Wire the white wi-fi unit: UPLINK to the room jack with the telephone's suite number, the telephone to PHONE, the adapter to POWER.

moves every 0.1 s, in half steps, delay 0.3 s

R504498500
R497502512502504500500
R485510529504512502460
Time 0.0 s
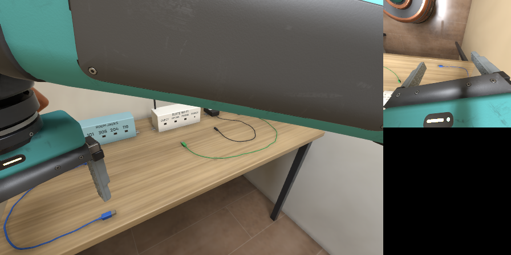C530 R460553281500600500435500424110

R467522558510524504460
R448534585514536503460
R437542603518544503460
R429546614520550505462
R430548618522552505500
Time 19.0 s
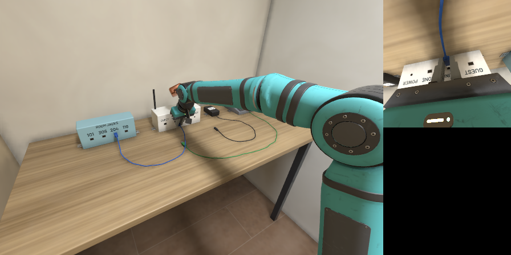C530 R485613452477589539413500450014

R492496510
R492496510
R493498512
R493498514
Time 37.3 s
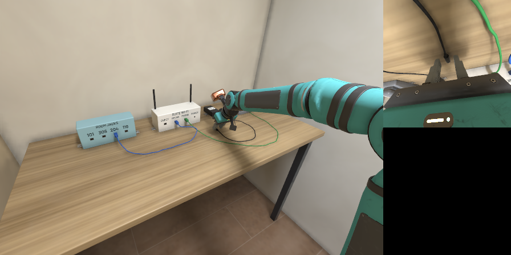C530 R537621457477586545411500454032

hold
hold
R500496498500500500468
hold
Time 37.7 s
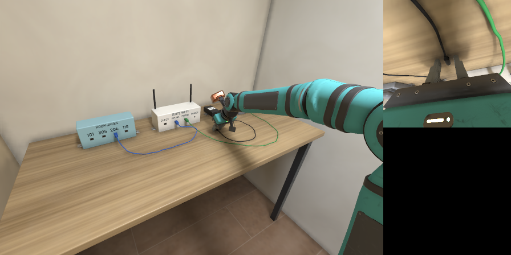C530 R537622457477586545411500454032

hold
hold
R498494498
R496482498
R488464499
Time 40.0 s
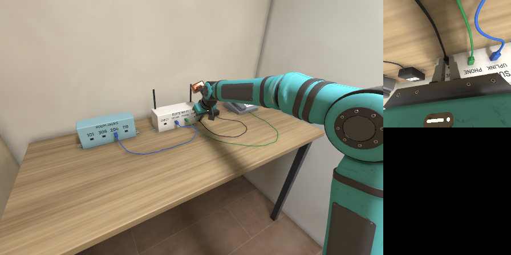C530 R512613465475586544413500451011

R496496508
R494496508
R494496508
R494496508
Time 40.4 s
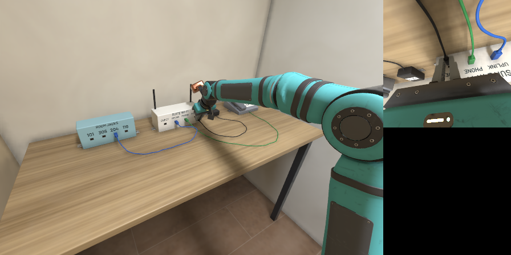C530 R511613467475586544413500451011

R494498508
R494498510
R494498510
R494496510
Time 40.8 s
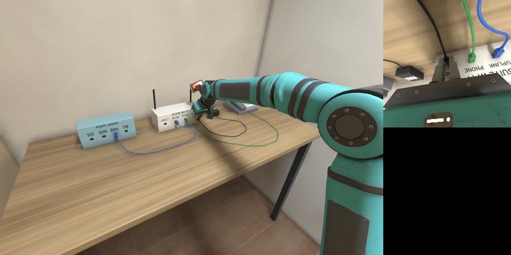C530 R510612469475586544413500451011

R493496512502500500500
R491498512
R491498514
R491498516
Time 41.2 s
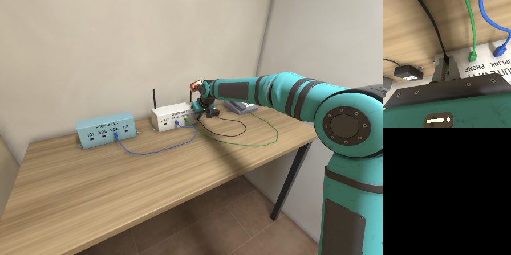C530 R509612470475587543413500451011

hold
hold
R492498508
hold
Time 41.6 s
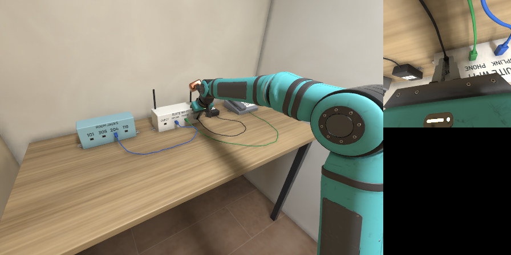C530 R509612471475587543413500450011

hold
R498498500
R502498494
hold
R502498492
hold
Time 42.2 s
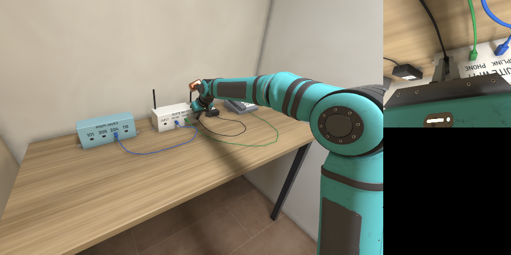C530 R509612471476587543413500450011

hold
R500496496500500500500
hold
hold
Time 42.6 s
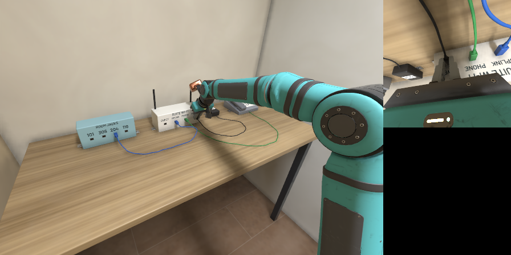C530 R509613471475586545413500451011

hold
R500496498
R500496498500500500500
hold
hold
R500496496500500500521
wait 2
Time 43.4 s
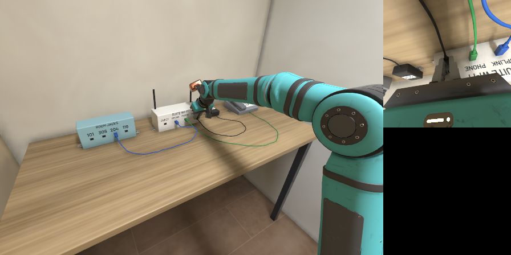C530 R509613471475586545413500451011

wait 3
R507484486
R515468469500500500528
R527442447498500500500
R537422428498500498500
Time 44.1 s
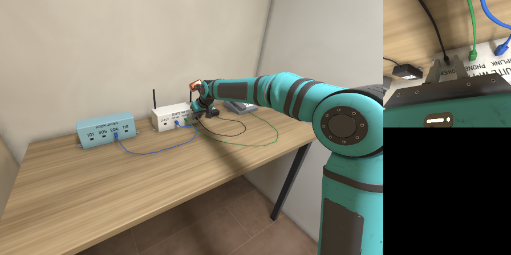C530 R509613471475586545413500451032

R544412416496500496500
R548408410494500496500
R548412410492500494500
R544420414490500494500
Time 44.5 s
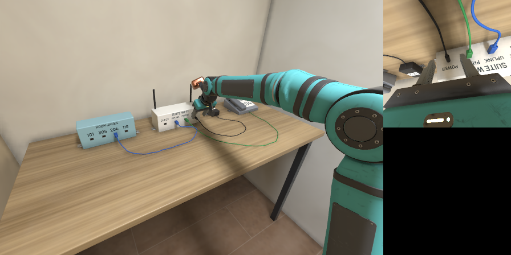C530 R512606465475586544413500451060

R537436428
R527452447492500496500
R517470469
hold
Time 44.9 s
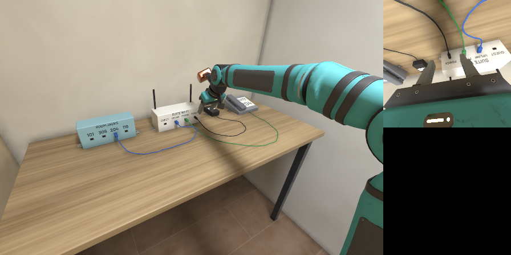C530 R520592451477588541413500451060

R502494494
hold
hold
hold
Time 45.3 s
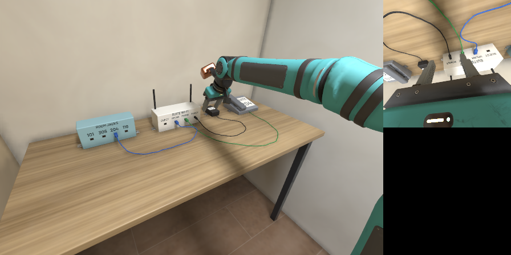C530 R524586445479590538413500451060

hold
R502498496
hold
hold
R500496496
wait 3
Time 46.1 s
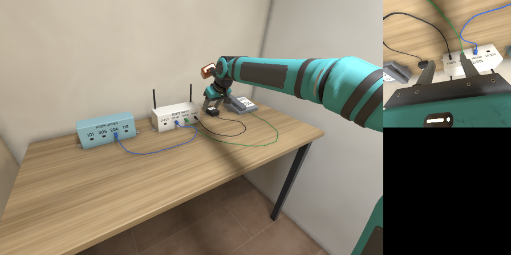C530 R524586444479590538413500451060

hold
hold
hold
hold
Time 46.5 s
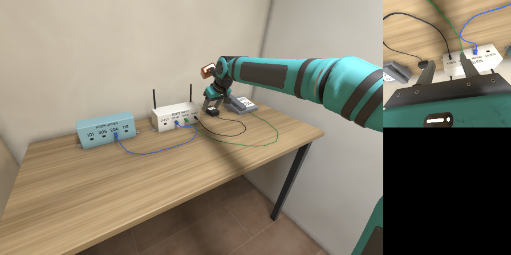C530 R524586444479590538413500451060

hold
hold
hold
hold
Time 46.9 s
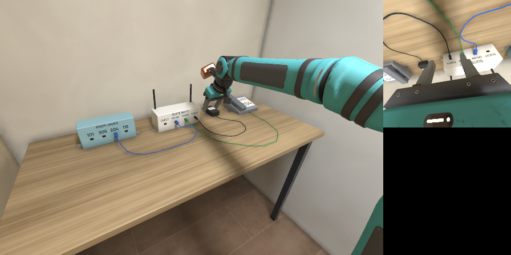C530 R524586444479590538413500451060

done
